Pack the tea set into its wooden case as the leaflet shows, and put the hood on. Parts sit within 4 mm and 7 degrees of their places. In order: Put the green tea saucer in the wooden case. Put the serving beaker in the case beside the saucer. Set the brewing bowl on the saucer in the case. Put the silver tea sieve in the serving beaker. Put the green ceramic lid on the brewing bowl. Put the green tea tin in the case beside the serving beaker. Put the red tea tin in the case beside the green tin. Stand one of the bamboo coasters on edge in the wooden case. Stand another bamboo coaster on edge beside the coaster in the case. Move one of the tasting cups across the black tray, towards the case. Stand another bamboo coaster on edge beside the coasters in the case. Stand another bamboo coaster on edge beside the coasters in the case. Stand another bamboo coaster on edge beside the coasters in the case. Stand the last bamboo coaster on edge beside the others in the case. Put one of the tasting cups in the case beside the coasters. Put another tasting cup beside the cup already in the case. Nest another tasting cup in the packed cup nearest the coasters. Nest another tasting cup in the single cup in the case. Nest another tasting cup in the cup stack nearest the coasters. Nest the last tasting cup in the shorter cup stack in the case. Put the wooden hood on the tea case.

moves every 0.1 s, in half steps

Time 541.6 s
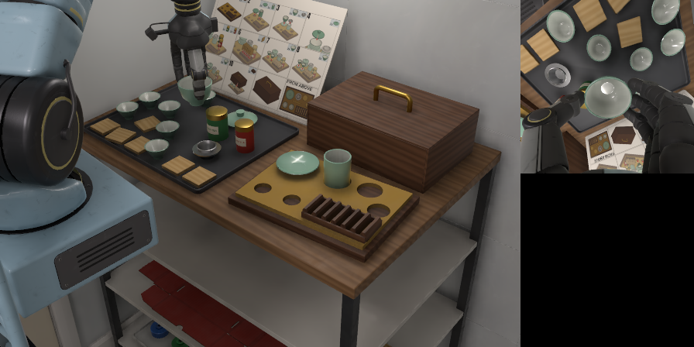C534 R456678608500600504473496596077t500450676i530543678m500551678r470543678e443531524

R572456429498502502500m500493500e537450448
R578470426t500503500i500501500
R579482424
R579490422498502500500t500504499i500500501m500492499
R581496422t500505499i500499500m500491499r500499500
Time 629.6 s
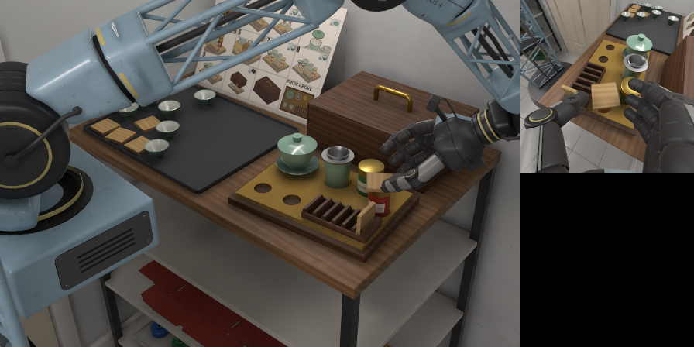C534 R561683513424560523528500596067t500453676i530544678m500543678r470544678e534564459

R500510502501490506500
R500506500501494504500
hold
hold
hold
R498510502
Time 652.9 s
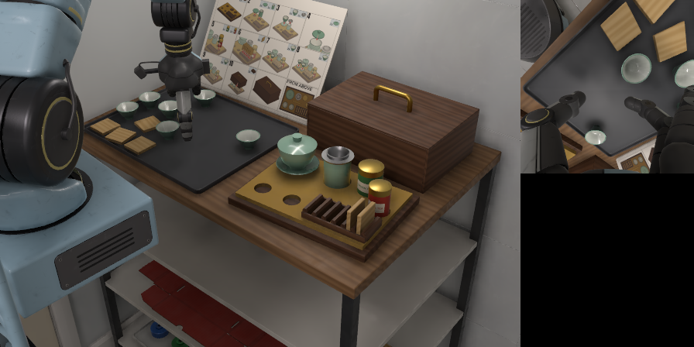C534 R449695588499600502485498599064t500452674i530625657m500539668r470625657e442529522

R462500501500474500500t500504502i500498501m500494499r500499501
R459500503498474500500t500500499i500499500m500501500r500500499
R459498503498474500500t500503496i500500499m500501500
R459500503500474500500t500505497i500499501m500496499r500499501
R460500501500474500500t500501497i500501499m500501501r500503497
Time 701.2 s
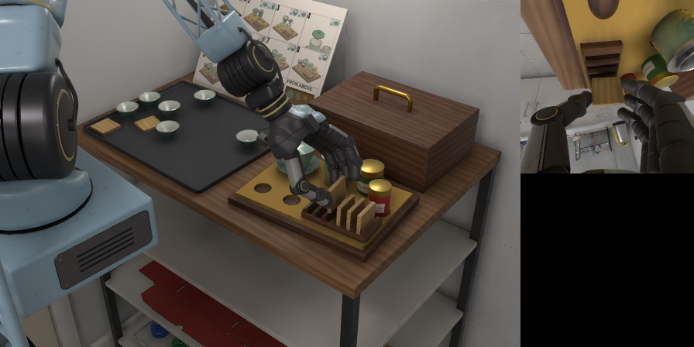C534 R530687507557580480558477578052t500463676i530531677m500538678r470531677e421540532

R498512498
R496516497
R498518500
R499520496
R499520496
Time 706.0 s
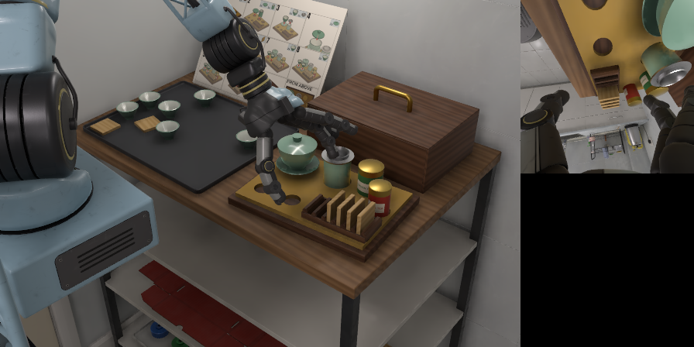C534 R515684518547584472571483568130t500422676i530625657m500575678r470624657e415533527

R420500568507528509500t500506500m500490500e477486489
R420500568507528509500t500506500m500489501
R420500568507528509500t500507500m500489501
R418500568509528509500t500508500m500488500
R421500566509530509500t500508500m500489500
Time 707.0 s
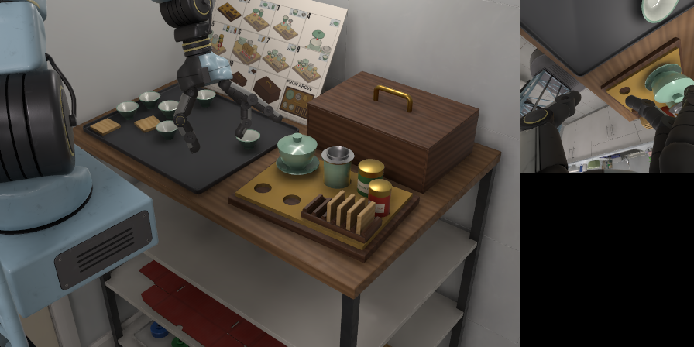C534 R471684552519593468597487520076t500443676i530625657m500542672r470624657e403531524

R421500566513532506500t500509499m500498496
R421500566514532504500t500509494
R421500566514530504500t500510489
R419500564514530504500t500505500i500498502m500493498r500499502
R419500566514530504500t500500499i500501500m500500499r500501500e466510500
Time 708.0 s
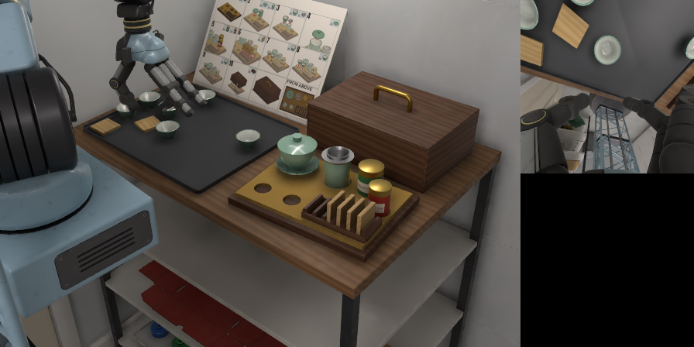C534 R430684585503599483593491465054t500459668i530622659m500537667r470620661e386536523

R421510564510526497500i500503497r500505496
R421518562510526497500t500499500i500503497r500505496
R424532559512526498500i500505496r500503497e451544508
R434546554510524497500r500501499e452554512
R450560542510520497500i500505496r500501499
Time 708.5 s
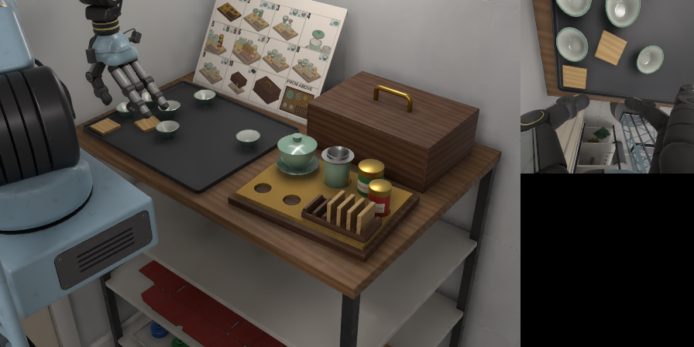C534 R407691602502600492581493441058t500458665i530622660m500539668r470623658e373547525

R464568530508518497500i500504497
R482562514506514499500i500502498
R494548503504508499500
R500524500504504499500
Ri500502498
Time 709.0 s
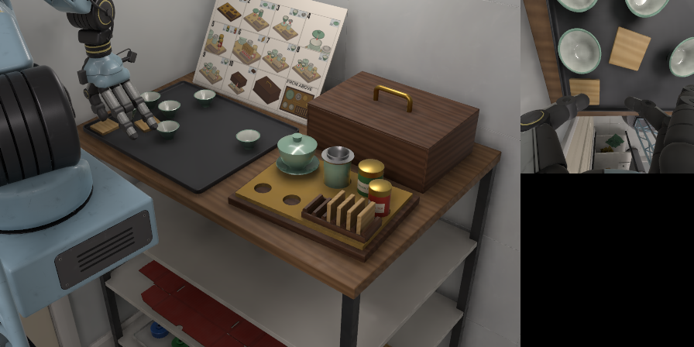C534 R402704606504600496573494432058t500458666i530623659m500539668r470623659e369557529

R502498500
hold
hold
hold
R500508498
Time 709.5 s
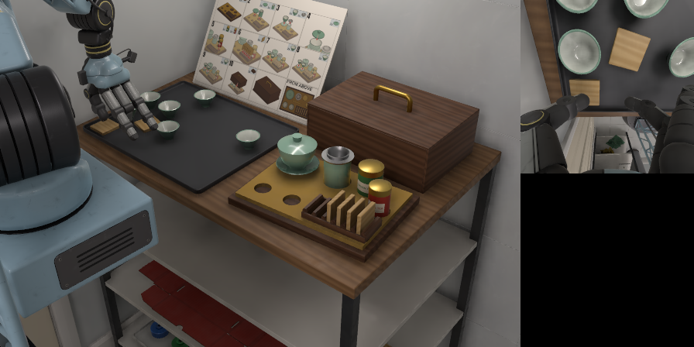C534 R402704606504600497573495432058t500458666i530623659m500539668r470623659e369557529

R500518498500500502500
R500520498
R502516498
R512510487
R522506475
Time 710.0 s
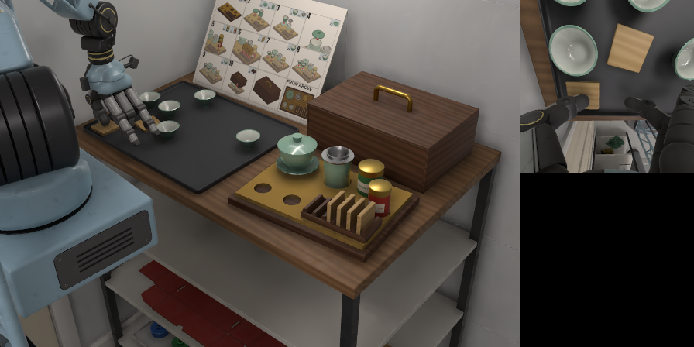C534 R403708605503600497574496432058t500458665i530623659m500539668r470623659e370558530

R531504466
R529504465
R519502478
R508500489
R503494496
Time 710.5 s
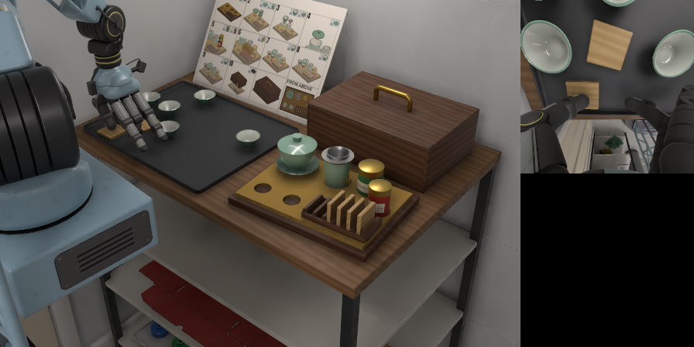C534 R408708599502600497574496432058t500458665i530623659m500539668r470623659e373554529

R500486500
R493476507
R484472516498500498500
R472482527e471516494
R464498531496500497500e468532500
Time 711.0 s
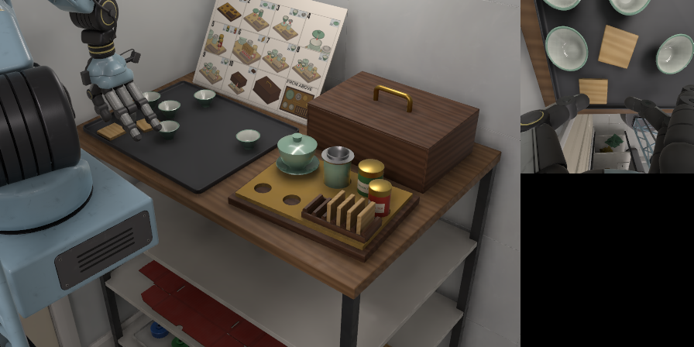C534 R404703603504600496573494432058t500458665i530623659m500539668r470623659e370554528

R470512528e479534505
R484518518498500498500e489526507
R495512507
R498506500
hold
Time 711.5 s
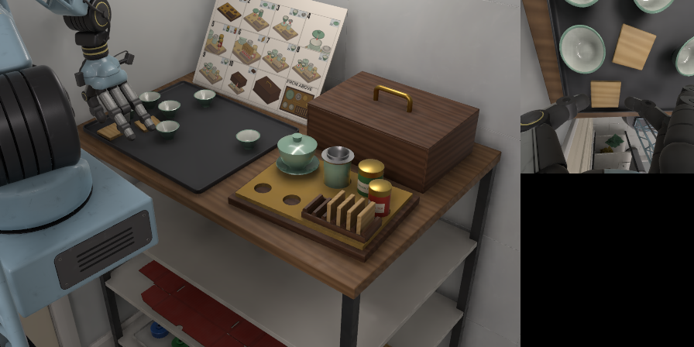C534 R400706606505600494573492432058t500458665i530623659m500539668r470623659e367560529

hold
R500498500
hold
R500498500
hold
R500498500
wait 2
R500508500
R500518502500500498500
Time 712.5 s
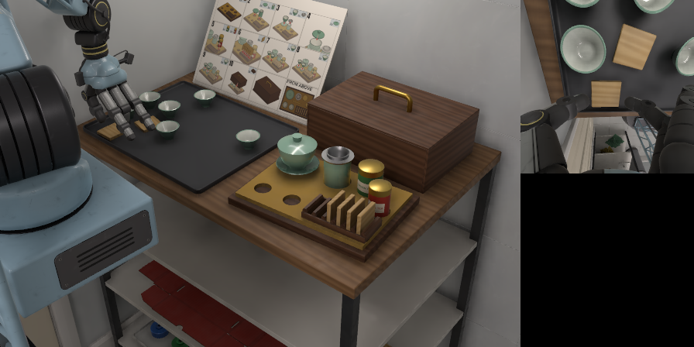C534 R400706607505600494573493432058t500458665i530623659m500539668r470623659e367560529

R500524502
R500520502
R500512498
hold
hold
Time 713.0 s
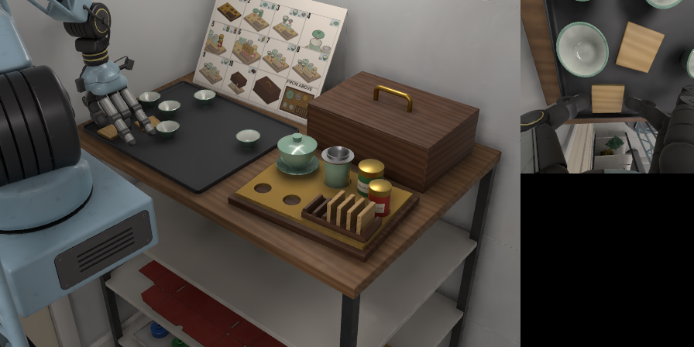C534 R400710607506600495573492432058t500459665i530623659m500539668r470623659e366563530

R502506498t500502498i500502498m500498498
R502508498t500505493m500495493
R502510498m500495493
R500510500m500496495
Rm500496498
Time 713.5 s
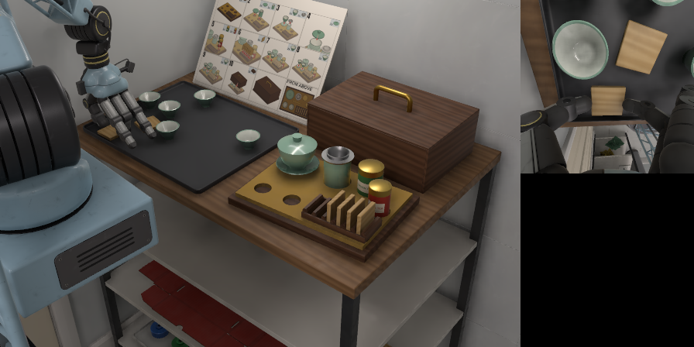C534 R400712607506600494573492432048t500463658i530622659m500535660r470623659e366564531

Rt500499504i500502498m500498500r500501499
Rt500499506i500499500m500496500r500499501
R500498498t500500505i500498501r500497502
R500494498t500503499i500498501m500494498r500497503
R500490498t500504497i500501500m500494497r500497502
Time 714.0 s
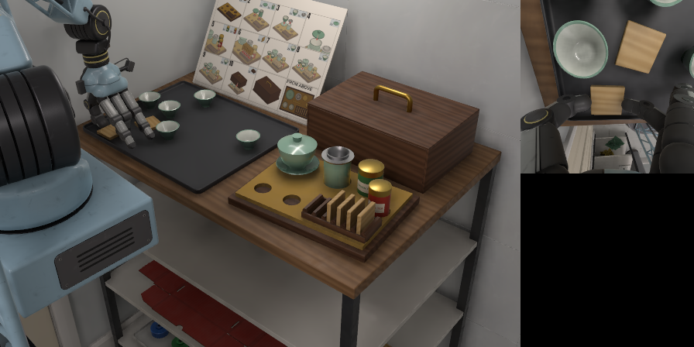C534 R400711607506600495573492432047t500462662i530615665m500533661r470620661e366563530

R500482500t500505497i500501499m500493497r500494505
R500472500t500505496i500501499m500492497r500493505
R502456498t500505497i500496503r500493505
R507438495500498500500t500506497i500494504m500491498
R520416486500494500500i500494504m500490497r500494504
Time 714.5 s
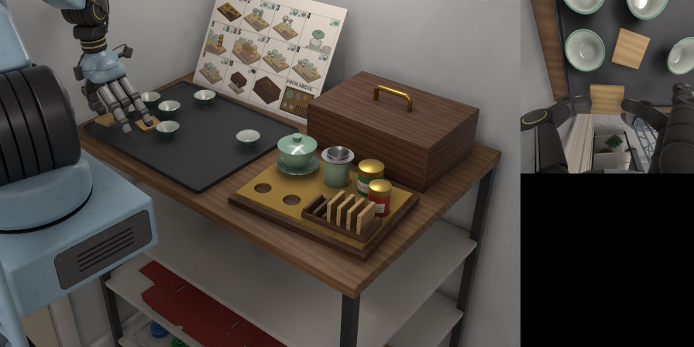C534 R401700606506600495574492433046t500463659i530612667m500533661r470611668e367557528

R535406476500492502500t500507497i500494504r500493504
R557412465500492502500t500508497i500493504m500488496r500493504e526424469
R574428455500490500500t500508496i500493504m500487495r500493504
R584450447500490500500i500494503r500493504
R590464443500490502500i500494503r500493503
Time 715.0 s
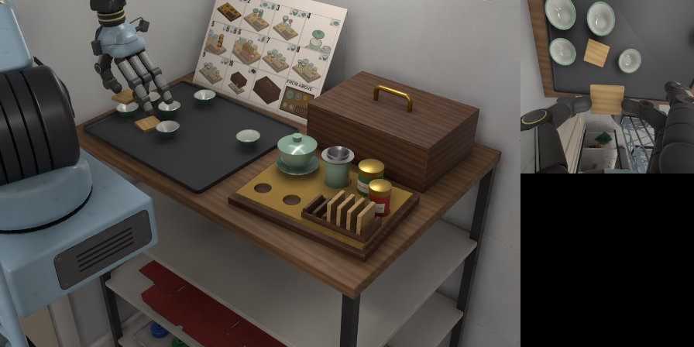C534 R416682597505600497579494439046t500463659i530603672m500533661r470602673e375537520

R597476440500490502500i500494503r500495502
R597484440498490500500i500494503r500496502
R597492438498490500500e553468493
R597496438500490500500e559472496
R599498438500490500500e565472495
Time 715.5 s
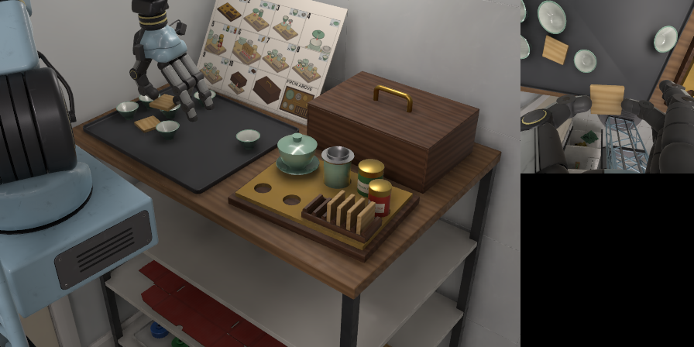C534 R444678581504600498585495448046t500463659i530596676m500533661r470595676e391526518

R597498438500488500500e569474495
R595500438500488502500e571478495
R595500440500490502500
R599500438500490500500
R599498440500488500500
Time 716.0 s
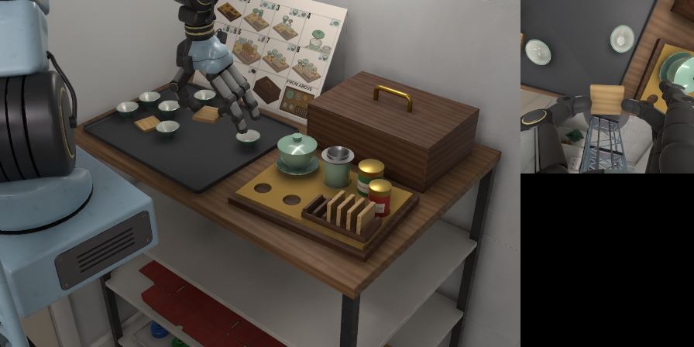C534 R469678565504600498590496457046t500463659i530596676m500533661r470595676e410520516

R597498440500488500500
R597500438500490502500
R597500438500490502500
R597498438502488500500
R597498438500488500500
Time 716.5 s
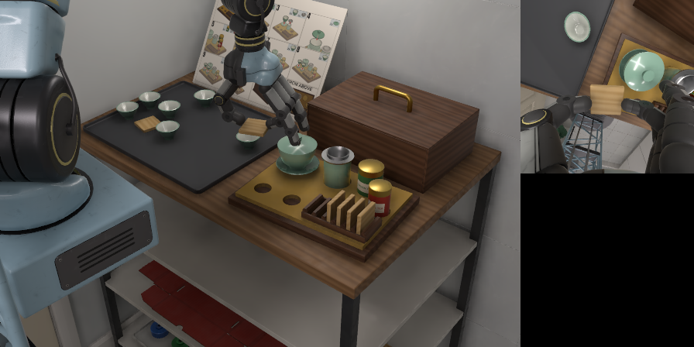C534 R492678551503600499594497466046t500463659i530596676m500533661r470595676e432517513

R595498438500490502500e575498484
R597500440500490502500e573502483
R597500440500490500500e575502480
R597500438500490500500e576504478
R597498438500490500500e574506477
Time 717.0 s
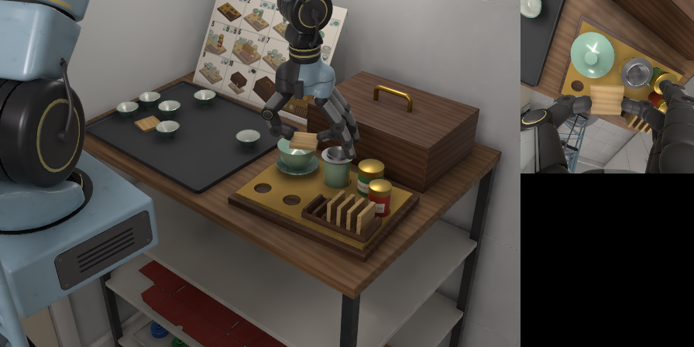C534 R518678536501600500597499475046t500463659i530596676m500533661r470595676e452517508

R597500440500490500500e572508475
R597500440502490500500e572510475
R597500438502492500500
R595504440500492500500
R586516447500492500500
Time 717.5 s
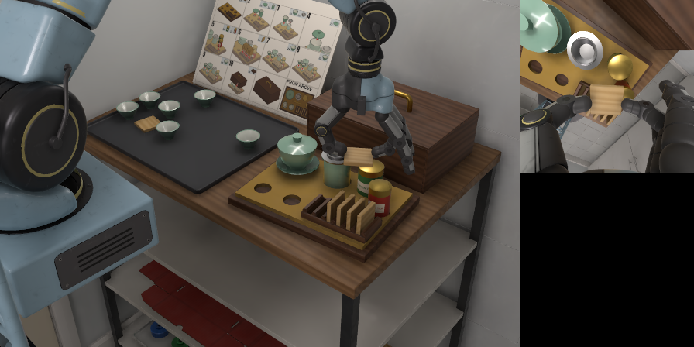C534 R546679519500600500599500485046t500463659i530596676m500533661r470595676e471520501

R573530455500494500500
R546538470500496500500
R522538487500496500500
R504524499
hold
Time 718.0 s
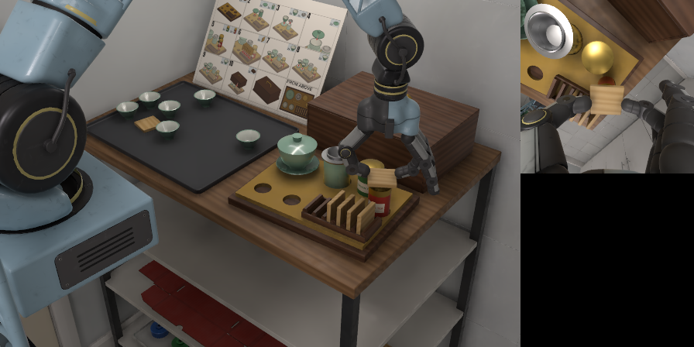C534 R554687514499600500599501488046t500463659i530596676m500533661r470595676e484527500

hold
hold
R500506500
R500512500
R500514500
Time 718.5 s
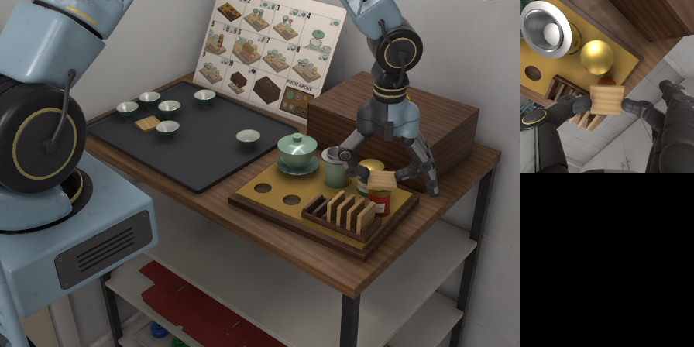C534 R554688514500600500599500488046t500463659i530596676m500533661r470595676e484528500

R500510502
R500506502
hold
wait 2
R498498500t500504498i500499500m500494498
R498496500t500501500i500499500m500499500
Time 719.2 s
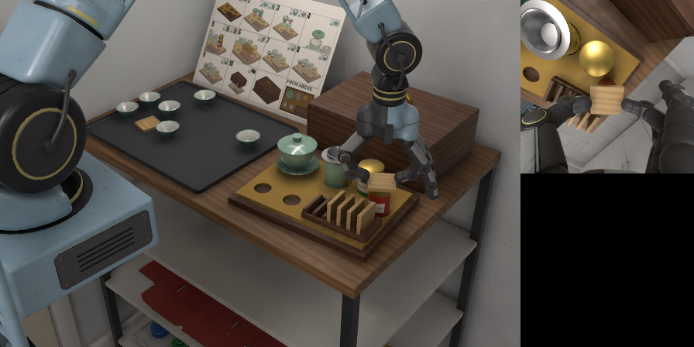C534 R554689514500600500599500488046t500463659i530596676m500533661r470595676e485528501

R500492500t500500501i500501500m500501500
R500490500t500499501i500501500
R500486500t500499502m500502500
R500482498t500496506i500511494m500506505r500512494
R500474498t500492511i500517490m500508510r500517491
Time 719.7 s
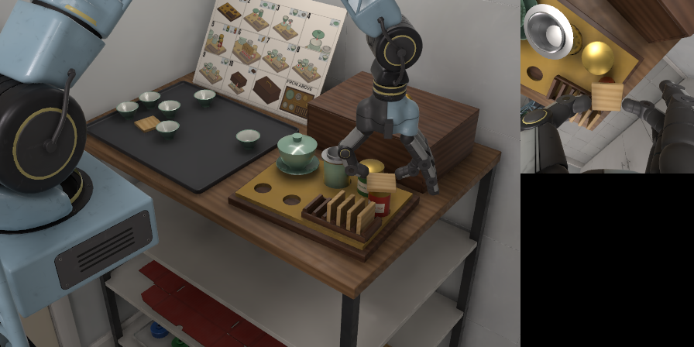C534 R554686514500600500599500488050t500461662i530598675m500535662r470598675e483527500

R500470500t500493512i500516490m500509512r500517490
R500468500t500496507i500516489m500505508r500513491
R500472500t500499501i500513490r500509493
R500484500t500499500i500510492r500509492
Rt500500499r500508493
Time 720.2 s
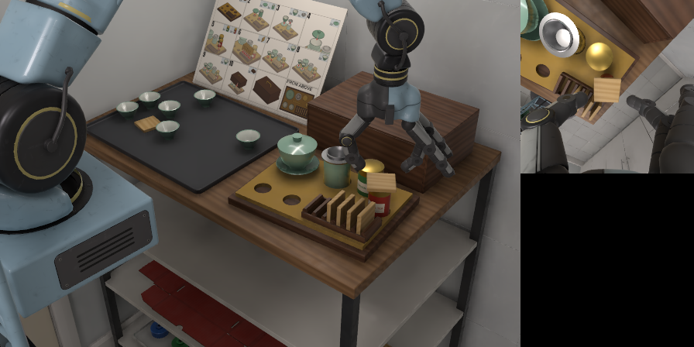C534 R554680514500600500599500488067t500454672i530621660m500544674r470618663e480523498

Rt500502498
Rt500502498
R500498498t500500499
Rt500493504i500496504m500506503r500496504
Rt500477508i500485511m500518506r500485511
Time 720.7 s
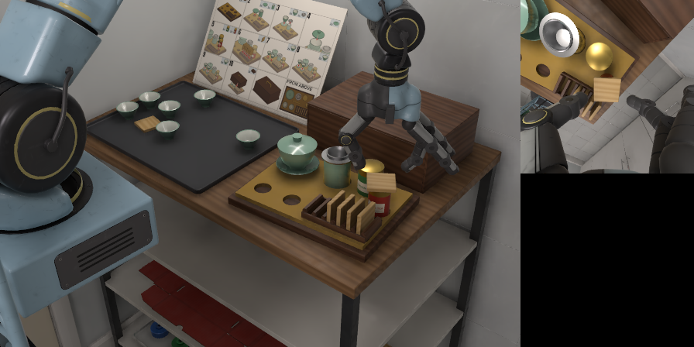C534 R554679514500600500599500488069t500453672i530624658m500545675r470624658e480523498

Rt500467507i500474517m500530506r500476516
Rt500459501i500473516m500538502r500472517
Rt500472498i500480510m500527499r500480511
Rt500485497m500516497
Rt500494497m500505498r500495502
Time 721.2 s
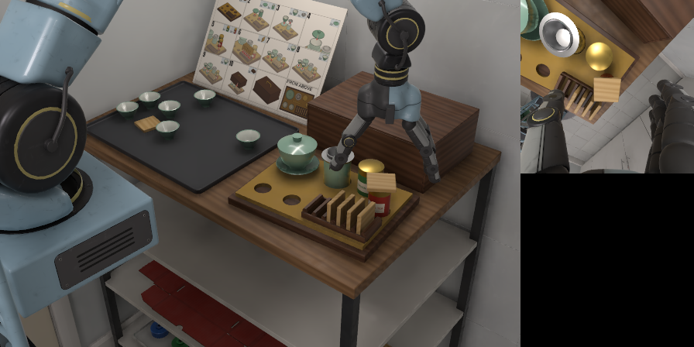C534 R554679514500600500599500488152t500410677i530592677m500588679r470593678e480523498

Rt500497499
Rt500500499i500497501m500499500r500497500
R500498500504494499500t500504500i500494501m500495500r500495500
R500494500510486499500t500508500i500491500m500492500r500492500
R503490496514478500500t500510500i500490500m500490500r500490500
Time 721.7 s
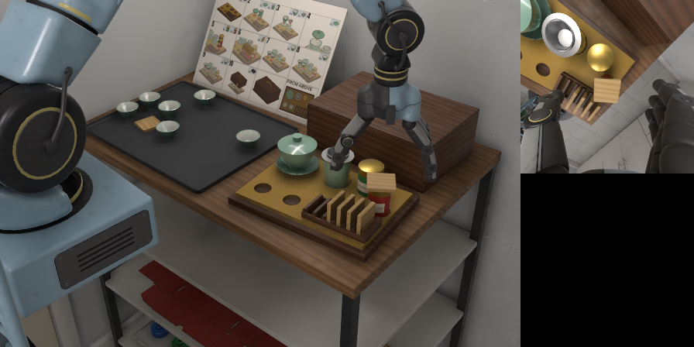C534 R554679514500600503600500493149t500412677i530584679m500585679r470585679e481521495

R503490494516476500500t500510499i500490499m500490499r500490499
R503494496516474500500t500508499i500490499m500490499r500490499
R504494499518474502500t500507500i500490500m500490500r500490500
R506494497518474502500t500506500i500490500m500490500r500490500e538492440
R509494495520474503500t500507499i500489500m500489500r500489500
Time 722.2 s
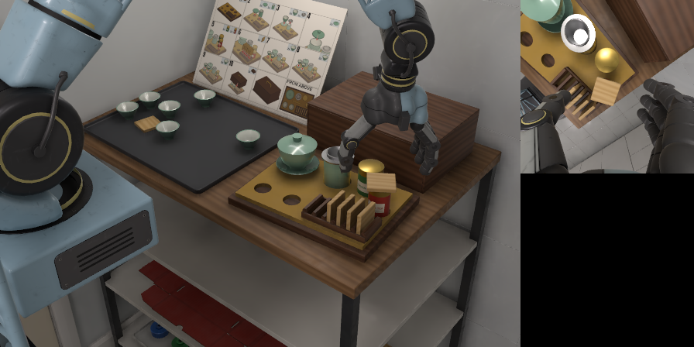C534 R555677514497598517599500517121t500425677i530568678m500569678r470569678e490517480

R509496495520474505500t500508499i500488500m500489500r500489500
R509496495519474507500t500508499i500488500m500489500r500489500
R508500497517474506500t500509500i500489500m500489500r500488500
R508500497517474506500t500509500i500489500m500488500r500488500
R508502497517474508500t500510500i500495500m500489500r500489500
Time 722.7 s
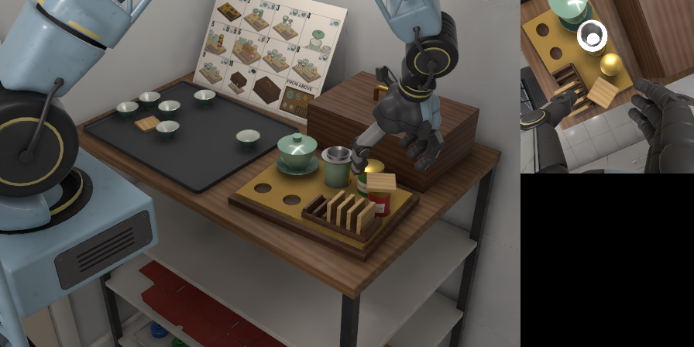C534 R557676514487594530592500540092t500436676i530551678m500552678r470551678e501519467

R510504497517474508500t500510500i500495500m500495500r500495500
R508506497517474510500t500511500i500495500m500496500r500496500
R506506497517474510500t500510500e542534475
R506506497515474510500t500501500i500499500m500499500r500499500
R506508499515474512500t500505500i500496500m500495500r500496500
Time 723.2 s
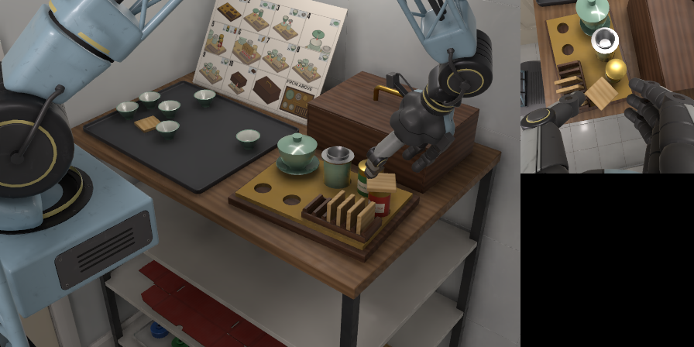C534 R559677513471588538579500561073t500449676i530545678m500545678r470545678e511526460

R506508499515472512500t500501500i500499500m500499500r500499500
R506508499515472512500t500505500
R504508499512474514500t500505500i500498500m500499500r500499500
R504508503512474514500t500510499i500495500m500496500r500496500
R504510501510474515500t500502500i500501500m500501500r500501500
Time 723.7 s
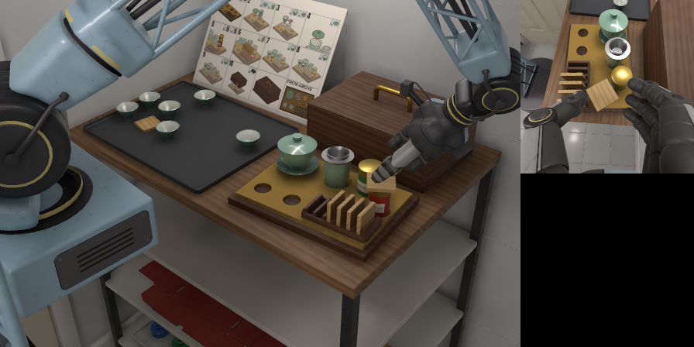C534 R560679513453580538564500577067t500453676i530543678m500543678r470543678e522538456

R504510501510474515500
R504510503510474515500
R504510503510474515500
R502510500508474515500
R502510502506474515500
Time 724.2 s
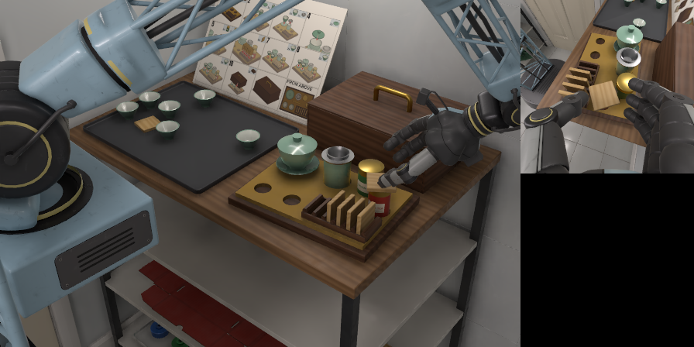C534 R560681513433568530542500591066t500454676i530544678m500544678r470544678e530554457

R501510504506476515500
R502512502504480515500
R502512500505484511500
R500512502503488508500
R498508502501492504500
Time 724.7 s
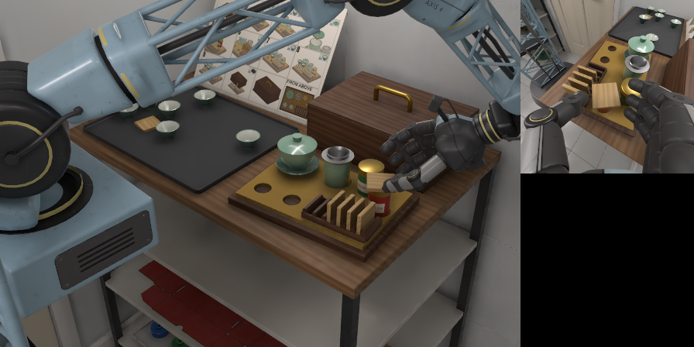C534 R561684513422559521525500597066t500454676i530544678m500544678r470544678e535568460

hold
hold
hold
hold
hold
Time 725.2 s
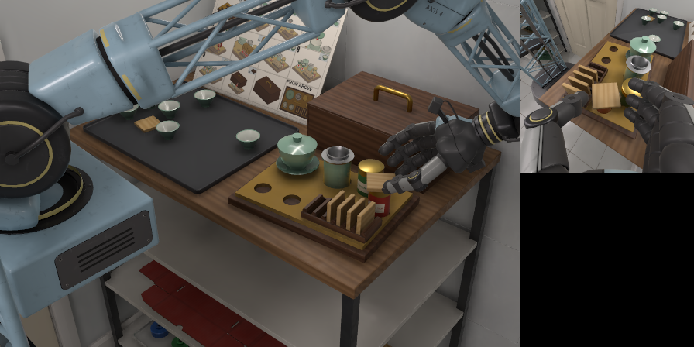C534 R560684513421559520524500597066t500454676i530544678m500544678r470544678e535569461

R500510500500500502500
R500522500
R500528500
R500524500
hold
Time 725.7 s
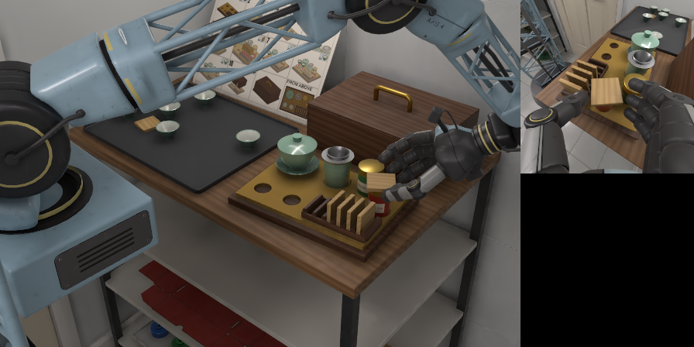C534 R560690513421558519524500597066t500454676i530544678m500544678r470544678e536573461

R500506500
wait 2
Rt500503500i500497500m500497500r500497500
Rt500507500i500493500m500493500r500493500
Rt500510500i500490500m500490500r500490500
Rt500503500i500499500m500499500r500499500
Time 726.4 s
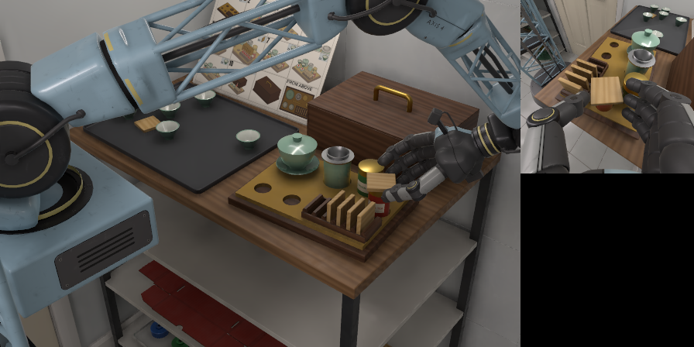C534 R561690513421558519524500597056t500459676i530538678m500538678r470538678e536574461

Rt500506499i500497500m500497500r500497500
Rt500510498i500496499m500495499r500496499
Rt500511498m500493499r500494499
Rt500511498i500494499m500491499r500494499
Rt500510498i500495499m500488498r500495499
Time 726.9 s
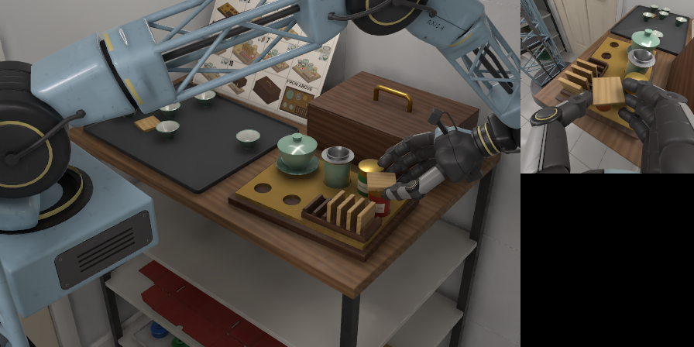C534 R561690513421558519524500597052t500465675i530533677m500540678r470532677e536574461

Rm500487498
R500498502
R500496502t500507498i500499500m500489498
R500488500499502496500t500506499i500500501m500490499r500500501
R498478498497504490500i500501501r500501501
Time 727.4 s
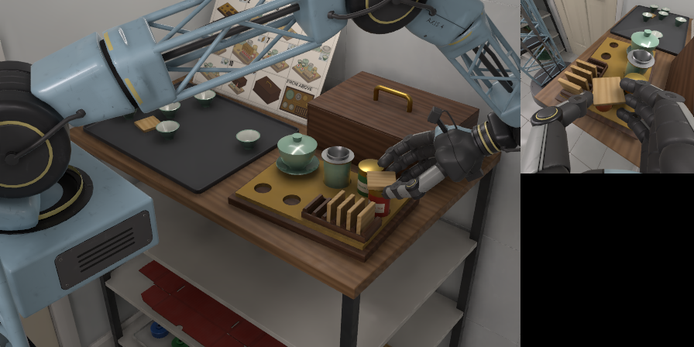C534 R561689513421558519524500597052t500465675i530529677m500540678r470529677e536572461

R494468499492506483500t500505499
R490466501485508476500t500504499i500501500m500491498r500501500
R486468500482508471500i500501500r500501500
R484472498478506471500t500503499
R480476499476506471500i500501500m500492499r500501500e436414544
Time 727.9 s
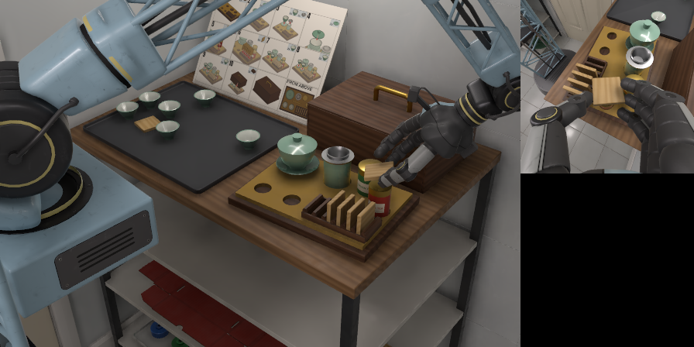C534 R558682513437576516531506595052t500464676i530531677m500539678r470531677e526550465

R480480501473506472500t500505499m500490498
R478484501473504472500t500507499i500499500r500499500
R478486499473502472500t500508499
R478490501475502473500m500490499
R475490503475500473500
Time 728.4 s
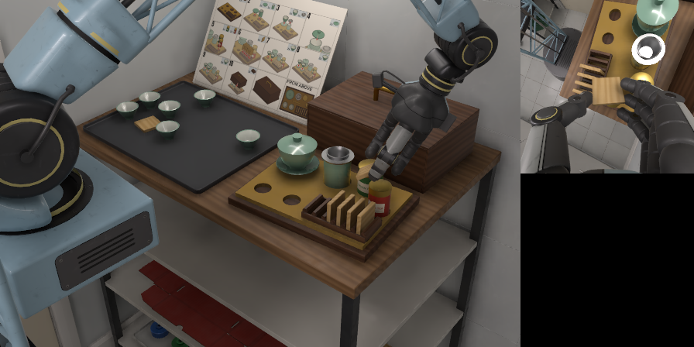C534 R554679513456590501538517591052t500464676i530530677m500539678r470530677e509533476

R476492501473500472500t500506499m500491499
R476494501474500470500t500505499i500501500m500492499r500501500
R474496501476498469500t500504499
R470496500478498467500t500503499i500502500r500502500
R468496500480498467500
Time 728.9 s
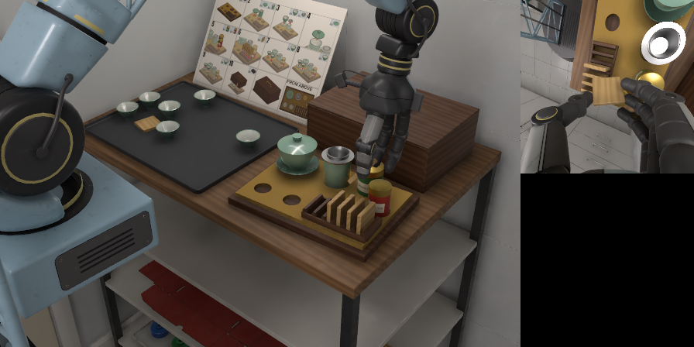C534 R547677512484597480545525586052t500464676i530531677m500539679r470531678e489524490

R468498500484498466500
R468500500489498464500t500506499i500499500m500490498r500499500
R466500498493498465500t500507499
R464502497499498466500t500508499i500498500m500490498
R464502497504500466500i500499500
